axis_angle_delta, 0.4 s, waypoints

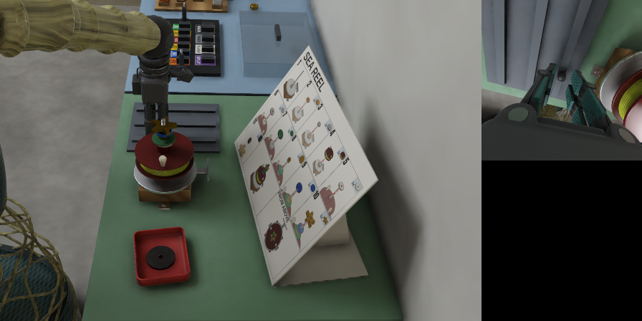R 527 206 58, -1 -1 -100, 30 -95 0, 28. Camera 926 -758 881, -15 73 -67, 97 25 6

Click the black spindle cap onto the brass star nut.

position: 0.0 -0.1 -2.1
